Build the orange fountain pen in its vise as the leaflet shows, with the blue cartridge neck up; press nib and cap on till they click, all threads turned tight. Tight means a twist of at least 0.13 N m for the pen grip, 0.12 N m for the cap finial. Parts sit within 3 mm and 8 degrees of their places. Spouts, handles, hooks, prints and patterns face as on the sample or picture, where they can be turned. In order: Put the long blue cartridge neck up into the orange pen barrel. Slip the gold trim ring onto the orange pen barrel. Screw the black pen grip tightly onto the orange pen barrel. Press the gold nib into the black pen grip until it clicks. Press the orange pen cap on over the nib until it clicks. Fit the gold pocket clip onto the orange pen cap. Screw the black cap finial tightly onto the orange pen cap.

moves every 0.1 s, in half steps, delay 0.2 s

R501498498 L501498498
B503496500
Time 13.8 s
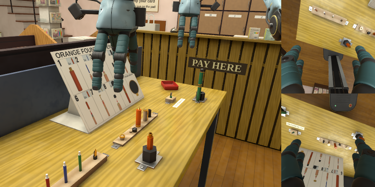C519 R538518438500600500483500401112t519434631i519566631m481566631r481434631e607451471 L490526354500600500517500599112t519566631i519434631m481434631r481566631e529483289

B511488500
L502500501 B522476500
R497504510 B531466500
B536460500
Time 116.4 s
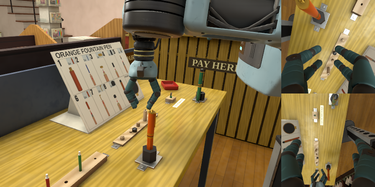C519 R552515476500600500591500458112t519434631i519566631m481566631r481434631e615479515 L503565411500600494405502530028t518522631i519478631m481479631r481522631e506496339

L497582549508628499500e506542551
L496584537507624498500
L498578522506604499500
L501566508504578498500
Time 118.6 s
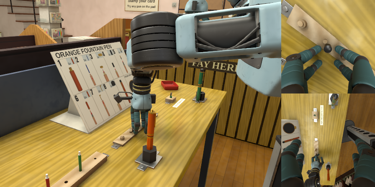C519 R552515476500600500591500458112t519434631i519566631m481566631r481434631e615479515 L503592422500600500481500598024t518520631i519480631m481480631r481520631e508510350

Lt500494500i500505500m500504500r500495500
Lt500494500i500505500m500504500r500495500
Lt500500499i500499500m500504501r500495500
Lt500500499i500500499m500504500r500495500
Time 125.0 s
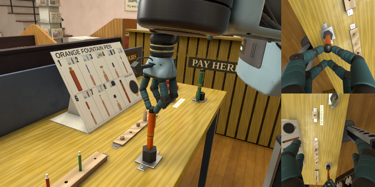C519 R552515476500600500591500458112t519434631i519566631m481566631r481434631e615479515 L514555385500600501453499588012t519513630i519485630m481493630r481505630e512492308

L498502473500656500500e512504476
L493500474500656500500e512506476
L488500477500654500500e510506478
L482500481500654500500e508506483
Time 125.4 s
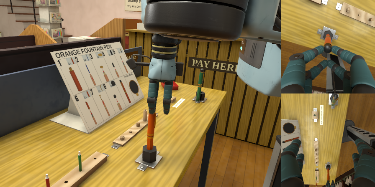C519 R552515476500600500591500458112t519434631i519566631m481566631r481434631e615479515 L514555382500600501528499596012t519513630i519485630m481493630r481505630e513492305

L480502484500654500500e506504489
L478502490500656500500
L475502496500656500500
L476502501500656500500
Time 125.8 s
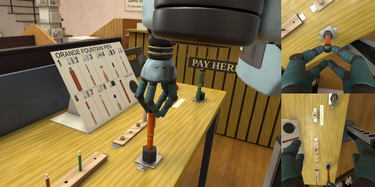C519 R552515475500600500591500458112t519434631i519566631m481566631r481434631e615479515 L511555378501600500596499529012t519513630i519485630m481493630r481505630e515493302

L478502505500654500500
L481500511499654502500e491498518
L485500516499654502500e488498521
L488500518499648502500e487500526
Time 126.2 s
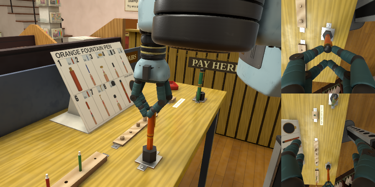C519 R552515475500600500591500458112t519434631i519566631m481566631r481434631e615479515 L507555379501600500583499445012t519513630i519485630m481493630r481505630e514494303

L493502515500608500500e491500518
hold
hold
hold
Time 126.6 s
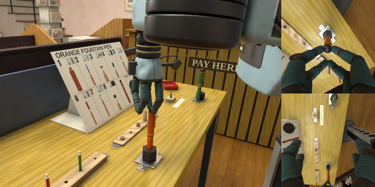C519 R552515476500600500591500458112t519434631i519566631m481566631r481434631e615479515 L505555382500600499523499403012t519513630i519485630m481493630r481505630e512494306

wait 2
Lt500496499i500509498m500508497r500492497
Lt500510504i500495503m500492503r500508503
Lt500527505i500472505m500472506r500529506
Lt500540503i500461503m500450503r500551503
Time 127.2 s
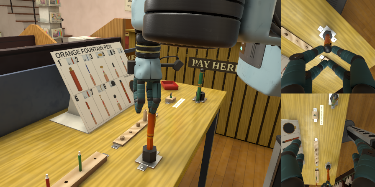C519 R552515476500600500591500458112t519434631i519566631m481566631r481434631e615479515 L505555382500600499518499402013t519514631i519485631m481493630r481505631e512494306

Lt500538498i500460499m500453500r500555498
Lt500527496i500472496m500463495
Lt500516496i500481496m500479495
hold
